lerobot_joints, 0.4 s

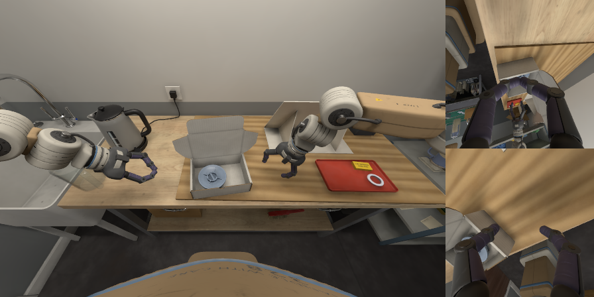R joints 90 35 -97 104 -71 -9 -74, 425 -200 113, 19 15 -97, -61 -76 -24, 71, tips 0 -44 146, 0 44 147. L joints 58 66 -54 126 -66 -4 -32, 374 235 169, 30 -51 -81, 95 16 26, 0, tips 0 6 143, 0 -5 144. Torso joints 626. Base. Head 0 48. Camera 95 1 594, 67 0 -75, 0 -100 0
{"right_j1.pos": 90.1, "right_j2.pos": 35.2, "right_j3.pos": -96.9, "right_j4.pos": 103.8, "right_j5.pos": -70.8, "right_j6.pos": -8.7, "right_j7.pos": -73.5, "right_grip.pos": 57, "right_thumb_x.pos": 0.0, "right_thumb_y.pos": -44.5, "right_thumb_z.pos": 146.2, "right_index_x.pos": 0.0, "right_index_y.pos": 43.6, "right_index_z.pos": 146.6, "left_j1.pos": 57.7, "left_j2.pos": 65.9, "left_j3.pos": -54.0, "left_j4.pos": 126.2, "left_j5.pos": -65.8, "left_j6.pos": -4.4, "left_j7.pos": -31.7, "left_grip.pos": 0, "left_thumb_x.pos": 0.0, "left_thumb_y.pos": 6.5, "left_thumb_z.pos": 142.7, "left_index_x.pos": 0.0, "left_index_y.pos": -5.2, "left_index_z.pos": 143.8, "t1.pos": 626.3, "forward.pos": 0.0, "left.pos": 0.0, "turn_left.pos": 0.0, "pan.pos": 0.1, "tilt.pos": 48.1}

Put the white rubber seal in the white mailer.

{"right_j1.pos": 89.7, "right_j2.pos": 41.7, "right_j3.pos": -97.3, "right_j4.pos": 103.6, "right_j5.pos": -70.9, "right_j6.pos": -7.9, "right_j7.pos": -62.6, "right_grip.pos": 57, "right_thumb_x.pos": 0.0, "right_thumb_y.pos": -44.4, "right_thumb_z.pos": 146.3, "right_index_x.pos": 0.0, "right_index_y.pos": 43.9, "right_index_z.pos": 146.6, "left_j1.pos": 57.3, "left_j2.pos": 65.8, "left_j3.pos": -54.2, "left_j4.pos": 126.0, "left_j5.pos": -65.5, "left_j6.pos": -4.7, "left_j7.pos": -32.1, "left_grip.pos": 0, "left_thumb_x.pos": 0.0, "left_thumb_y.pos": 5.4, "left_thumb_z.pos": 143.2, "left_index_x.pos": 0.0, "left_index_y.pos": -2.1, "left_index_z.pos": 142.5, "t1.pos": 628.8, "forward.pos": 0.0, "left.pos": 0.0, "turn_left.pos": 0.0, "pan.pos": 0.2, "tilt.pos": 48.0}
